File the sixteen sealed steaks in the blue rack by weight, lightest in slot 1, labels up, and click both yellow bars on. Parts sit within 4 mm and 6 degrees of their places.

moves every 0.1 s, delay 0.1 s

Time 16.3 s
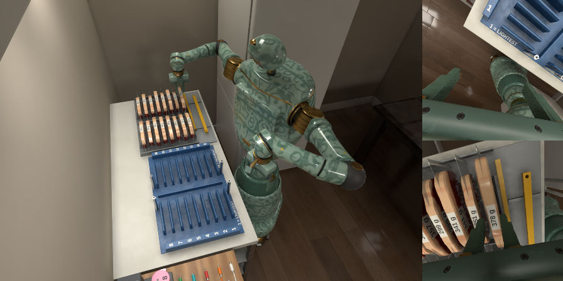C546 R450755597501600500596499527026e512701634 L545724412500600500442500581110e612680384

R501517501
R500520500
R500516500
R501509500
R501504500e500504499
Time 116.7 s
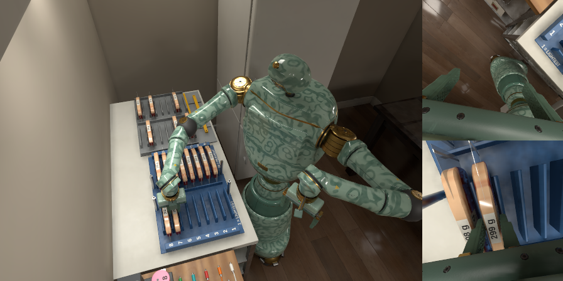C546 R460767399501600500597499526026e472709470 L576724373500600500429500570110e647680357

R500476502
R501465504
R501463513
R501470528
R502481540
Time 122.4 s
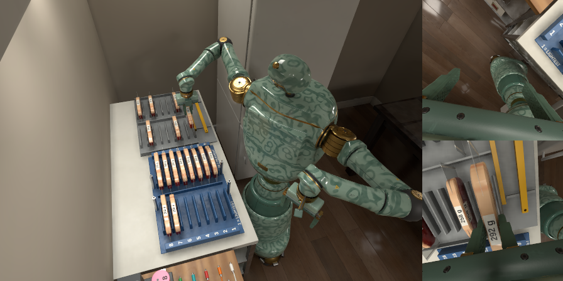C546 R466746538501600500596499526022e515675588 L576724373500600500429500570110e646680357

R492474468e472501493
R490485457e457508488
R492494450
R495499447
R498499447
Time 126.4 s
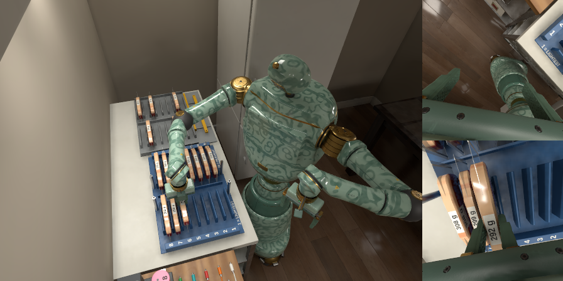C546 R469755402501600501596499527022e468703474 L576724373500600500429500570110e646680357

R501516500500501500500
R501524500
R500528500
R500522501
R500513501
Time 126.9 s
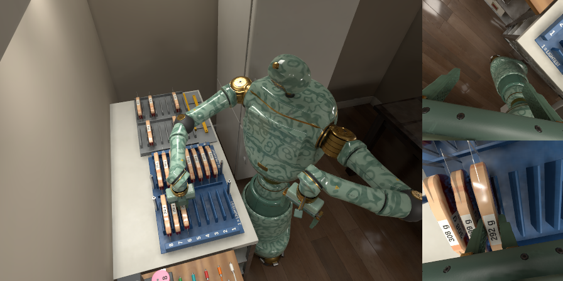C546 R469765402501600501597498526022e469709474 L576724373500600500429500570110e646680357

R501505501
hold
hold
hold
R500499500500500500500
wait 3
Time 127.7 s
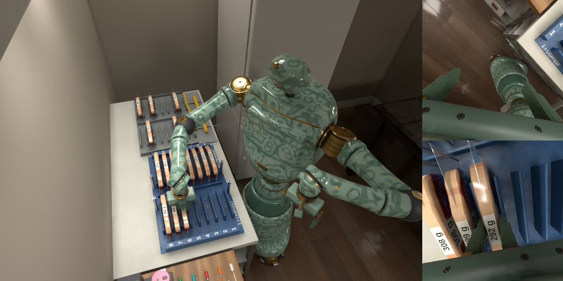C546 R469769402501600500597499526022e469710474 L576724373500600500429500570110e646680357

R500500501500500500510
R500500501500500500504
hold
R501494500
R501487500
R500475502
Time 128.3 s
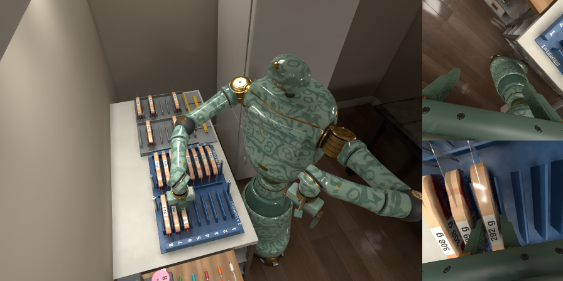C546 R469768402501600500597499526026e469710474 L576724373500600500429500570110e646680357

R499463504
R494462514
R488469527
R483481539
R480491545
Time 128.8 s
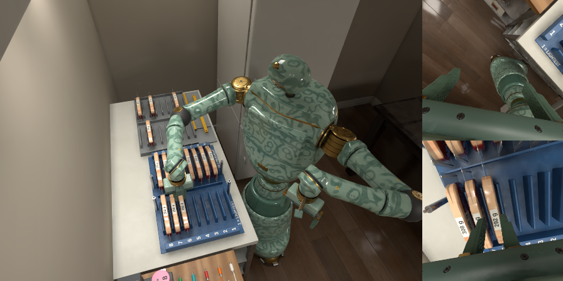C546 R466751408501600500597499526026e464700480 L577724373500600500429500570110e646680357

R479497548e487503546
R479499548e490503547
R479501549
R479501549
R479500549
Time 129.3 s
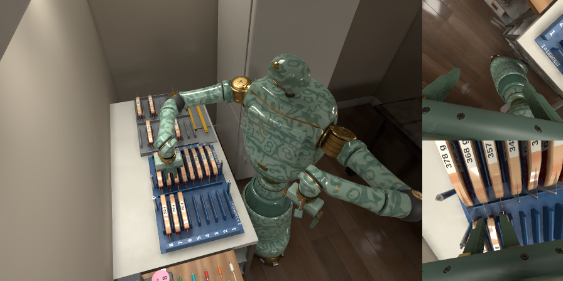C546 R454749433501600500597499526026e456700505 L576724373500600500429500570110e647680357

R479500548
R479500548
R479499548
R479499548
R479500548
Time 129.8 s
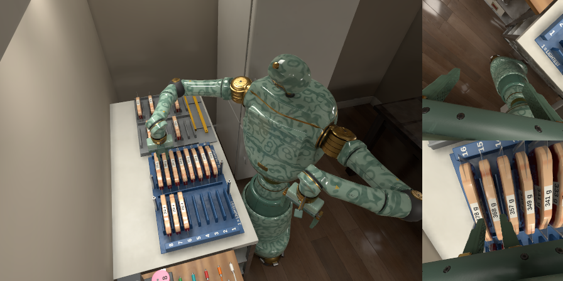C546 R441749459501600500597499526026e457697530 L576724373500600500429500570110e647680357

R479500548
R480499547
R480499548
R480500548500499500500
R479500547
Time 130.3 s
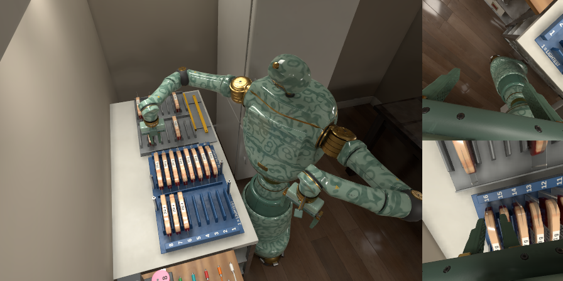C546 R429748486501600500597499526026e464694549 L576724373500600500429500570110e647680357

R479499547
R479499547
R479500548
R480500547
R480499547
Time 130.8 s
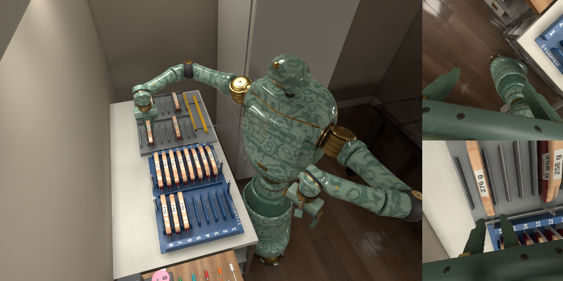C546 R417748512501600500596499527026e470691560 L576724373500600500429500570110e647680357

R479499547
R479500548
R479500547
R479499547
R480499544
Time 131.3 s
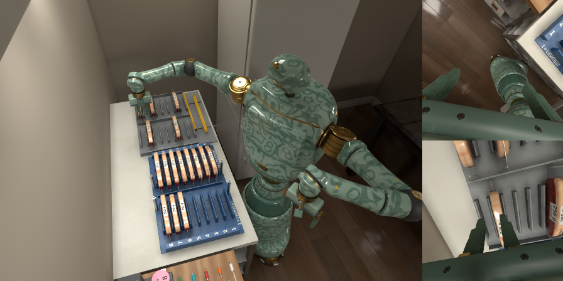C546 R404748538501600499596499527026e472691563 L576724373500600500429500570110e647680357

R481500540
R485500530
R491499519
R495499510
hold
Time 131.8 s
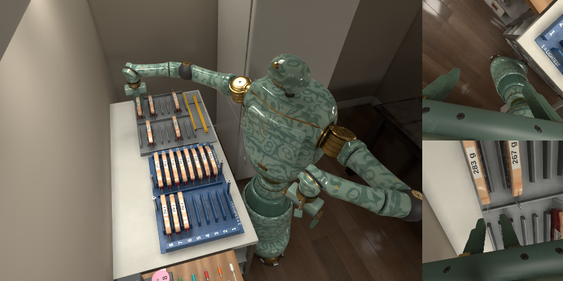C546 R395748557501600499596499527026e467692556 L576724373500600500429500570110e647680357

R500500500501500500500
hold
hold
hold
R500499499
hold
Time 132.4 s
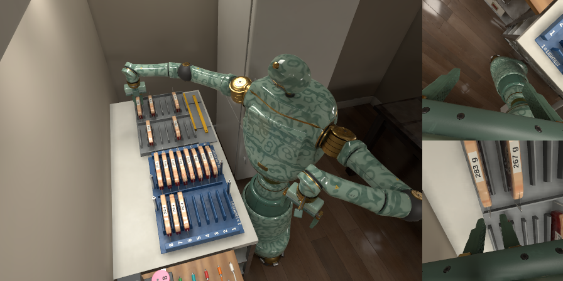C546 R395748558501600500596499527026e467693555 L576724373500600500429500570110e646680357

hold
hold
B499499500
B497493500
B493485500
R499501502 B489477500
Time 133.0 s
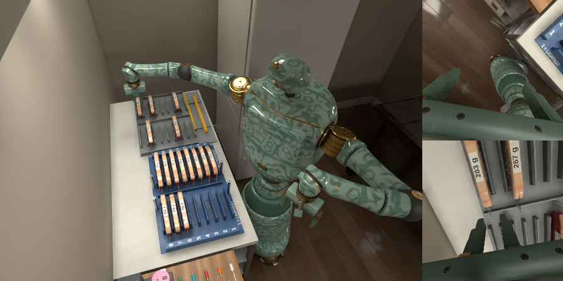C546 R395748559501600501596499527026e466693556 L576725373500600500429500570110e646680358

B487471500
B486469500
B487471500
B489476500
B492484500
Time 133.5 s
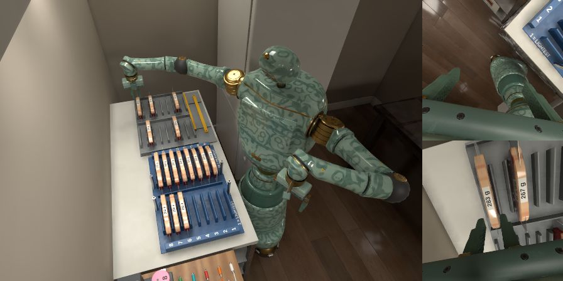C546 R388748575501600500596499527026e460693571 L570724390500600500429500570110e640680374

hold
hold
hold
hold
hold
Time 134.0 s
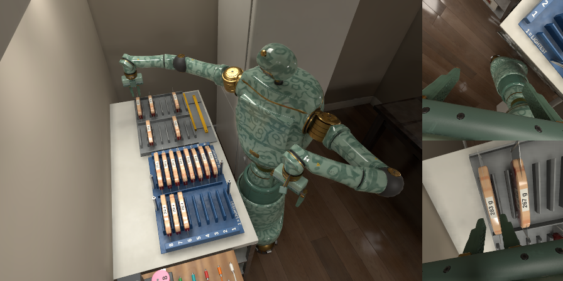C546 R387748578501600500596499527026e459693576 L569724393500600500429500570110e638680378

hold
hold
hold
hold
hold
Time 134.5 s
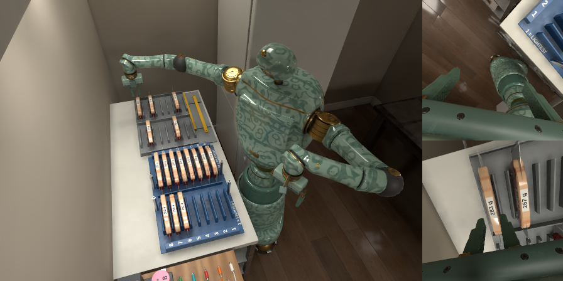C546 R387748579501600500596499527026e459693576 L568724393500600500429500570110e638680378

R499504502
R499510503
R499518503
R500523502
R500519500
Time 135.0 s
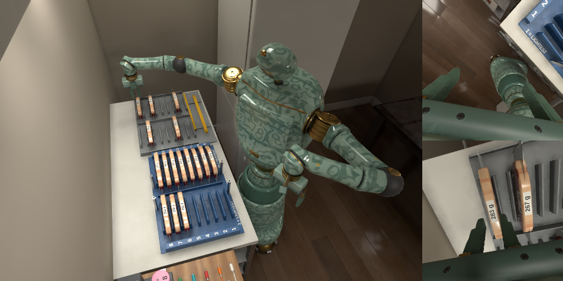C546 R386753580501600500596499527026e458694574 L568724394500600500429500570110e638680378

R500511500
R500504500
hold
hold
R501505500500500501500
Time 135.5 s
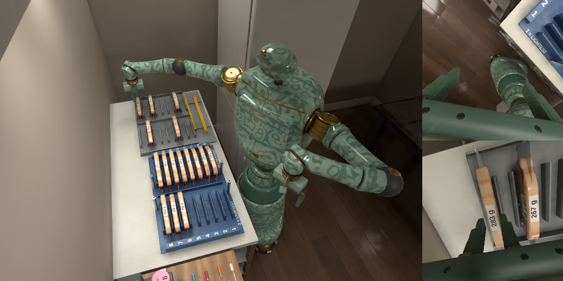C546 R386759580501600500596499527026e457696573 L568724394500600500429500570110e638680378

R501512500
R501517501
R500520500
R500516500
R500510500
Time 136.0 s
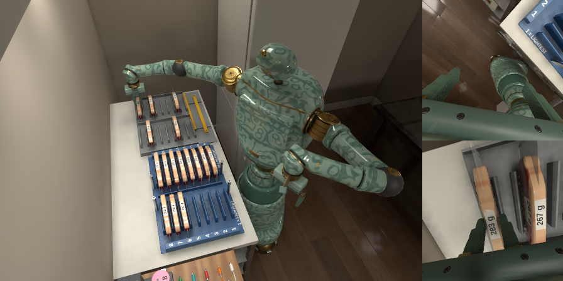C546 R386766580500600500596500527026e457699573 L568724394500600500429500570110e638680378

R501504500
hold
hold
R500499500500500500492
hold
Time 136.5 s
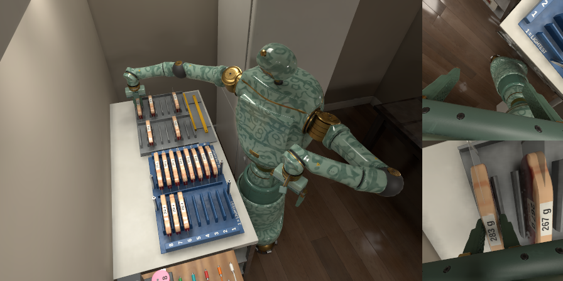C546 R387769580500600500596500527026e457700572 L568724394500600500429500570110e638680378

hold
hold
R500498500
R500492500500500500495
R501481501
R501466501
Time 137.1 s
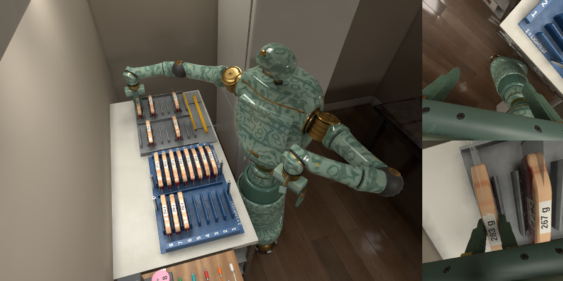C546 R386766580500600501596500527022e457699572 L568724394500600500429500570110e638680378

R501453500
R502449498
R504452494
R509463481
R516473468
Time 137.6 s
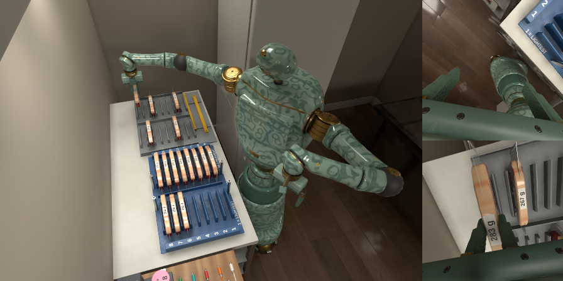C546 R388742578500600500596500527022e459692577 L568724394500600500429500570110e638680378

R521484459
R524493454
R525498451499500500500
R525499451
R525499451
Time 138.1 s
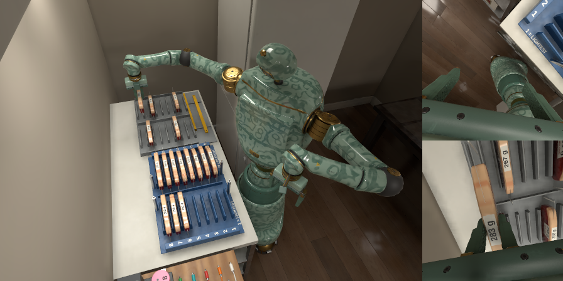C546 R400737554499600501596500526022e465689585 L568724394500600500429500570110e638680378

R524499451
R524499451
R525500451
R525500451
R524499451
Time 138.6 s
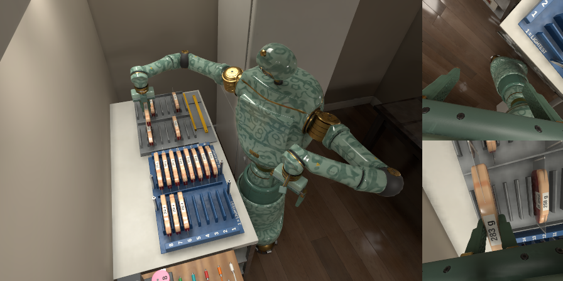C546 R413737528499600501596500526022e463690582 L568724394500600500429500570110e638680378

R524499452
R524499452e485503476
R524499452e485503473
R524499452e484504468
R524499453
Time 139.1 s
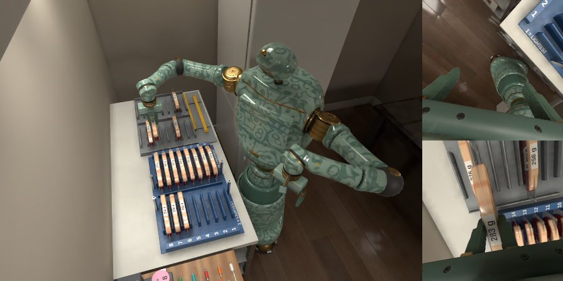C546 R427737502500600501596500526022e455693569 L568724394500600500429500570110e638680378

R524498453
R524499452
R523499453
R523499453
R524499453
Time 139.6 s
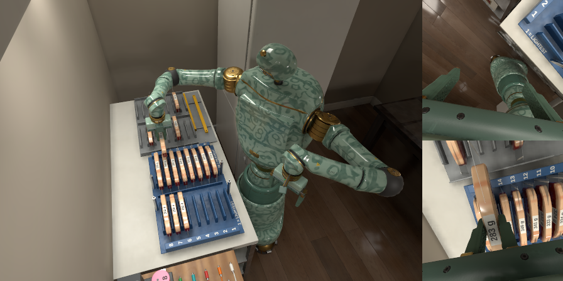C546 R441737475500600501596500526022e448695548 L568724394500600500429500570110e638680378

R524498454
R524498453
R523499453
R523499453
R523499453
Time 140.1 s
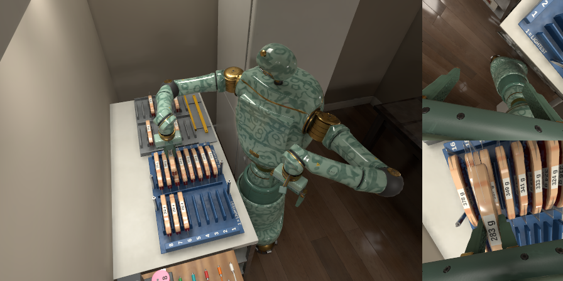C546 R454737449500600501596499526022e448696522 L568724393500600500429500570110e638680378

R524499453
R524498454
R524498453
R523499453
R522502454499500500500
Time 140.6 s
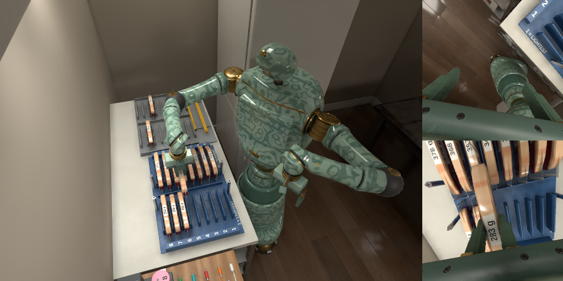C546 R468737423501600501596499526022e458694496 L568724393500600500429501570110e638680378

R521509458
R518518463
R511528476
R504533489
R500527497e504512498
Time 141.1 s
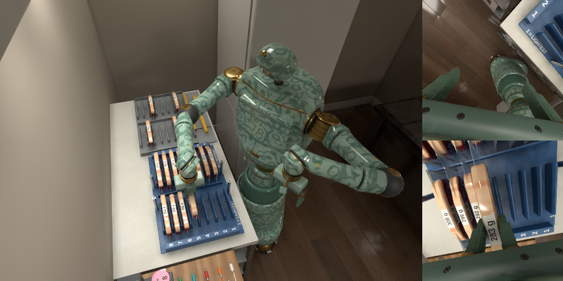C546 R478747404501600501596499526022e474696476 L568724393500600500429500570110e638680378

R499518501
R500508502
hold
hold
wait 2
R500507500
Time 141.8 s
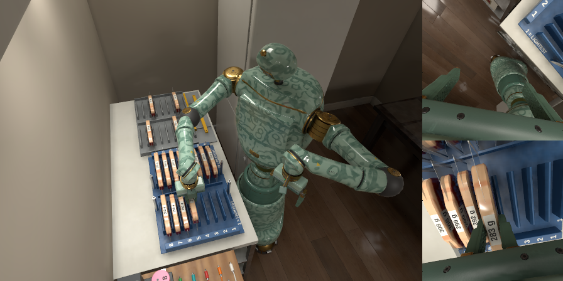C546 R478755404501600500596499526022e475701476 L568724393500600500429500570110e638680378

R500517500
R500526501
R499528501
R500522501
R500513500
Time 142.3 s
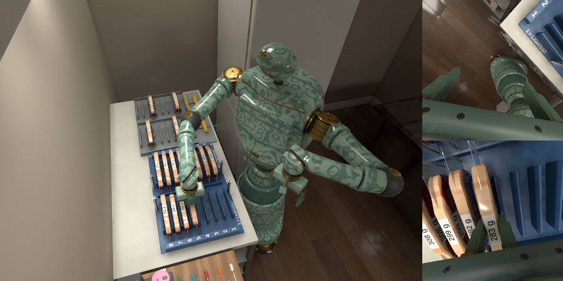C546 R478765404501600501596499526022e476706476 L568724393500600500429500570110e638680378

R500505500
hold
hold
R501500501500500500510
R501500501500500500504
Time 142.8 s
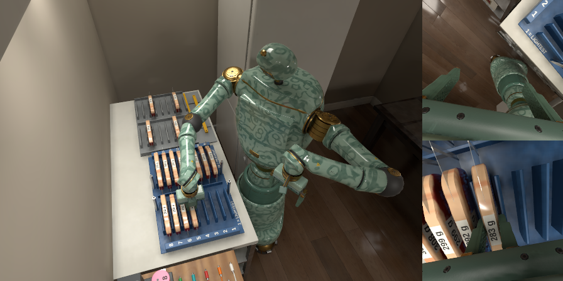C546 R478769404500600500596500526022e477708476 L568724393500600500429500570110e638680378

R500500501
hold
R500495500
R500487500
R500475502
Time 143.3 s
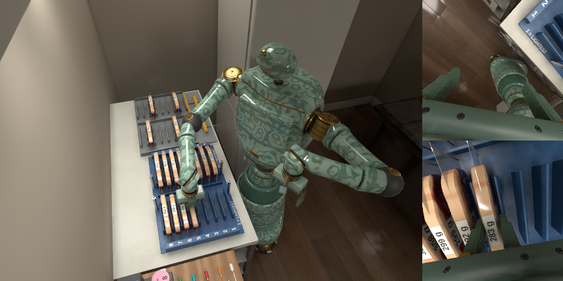C546 R478769404500600500596499526026e477708476 L568724393500600500429500570110e638680378

R499462504
R494460512
R487467525
R481478536e470494533
R477489544
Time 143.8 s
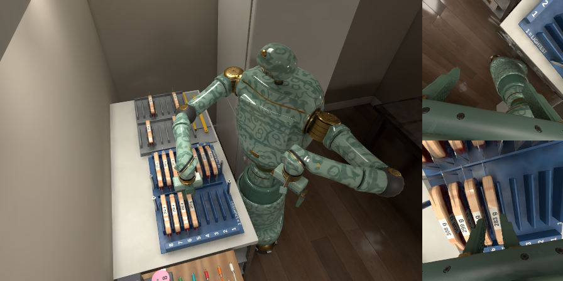C546 R475751409500600500596500526026e469698482 L569724393500600500429500570110e638680378

R476497548
R475500549
R475500549
R475500549
R475500549
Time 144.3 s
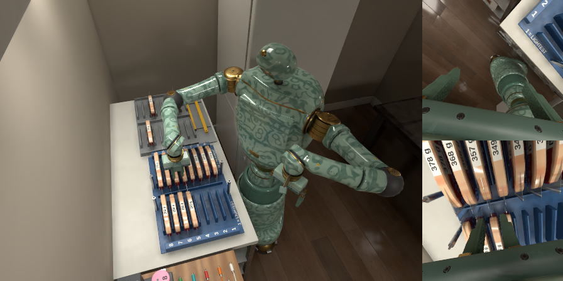C546 R461748434500600500596500526026e453699506 L568724394500600500429500570110e639680378

R475500549
R475500549e494501547
R476500549
R476500548
R475500548
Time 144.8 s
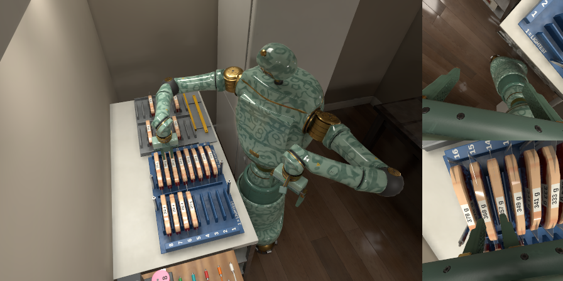C546 R447748461500600500596500527026e448698533 L568724394500600500429500570110e639680378

R476500548
R476500548
R476500548
R475500547
R475499547
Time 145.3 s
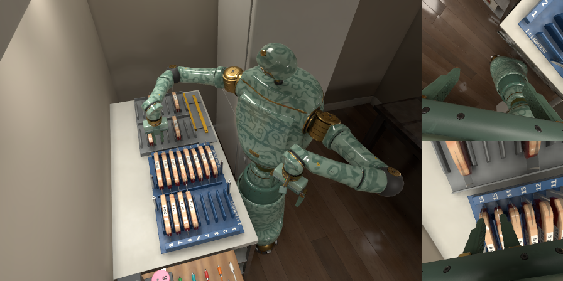C546 R432748487500600500596500526026e451695557 L568724394500600500429500570110e639680378

R475499548
R476501548
R476504548
R478511542
R482521534
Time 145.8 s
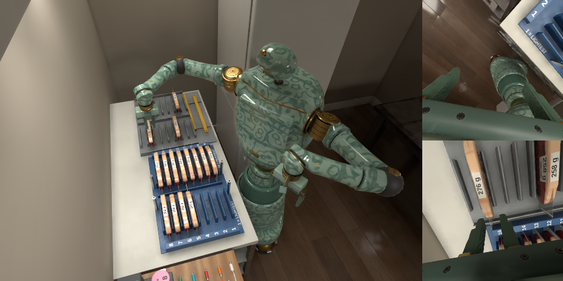C546 R418749513500600500596500527026e457693574 L568724394500600500429500570110e639680378

R488523522
R495519509
R499512502
R500505500500500500500
hold
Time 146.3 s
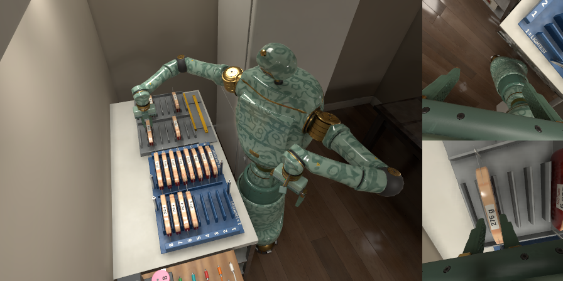C546 R412759523500600500596500526026e459694577 L568724394500600500429500570110e638680378

hold
R501505500
R501511500
R500517501
R500520501
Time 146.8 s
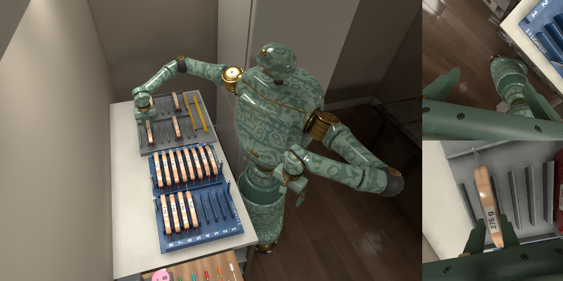C546 R412762523501600500596499526026e459694576 L568724394500600500429500570110e638680378

R500516500
R500509500
R500504500
hold
hold
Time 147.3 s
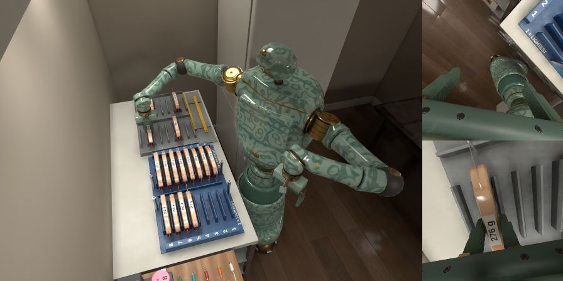C546 R412769524501600500596499526026e459696575 L568724394500600500429500570110e638680378

R501499500501500500492
hold
hold
hold
R500498501
R500492501500500500495
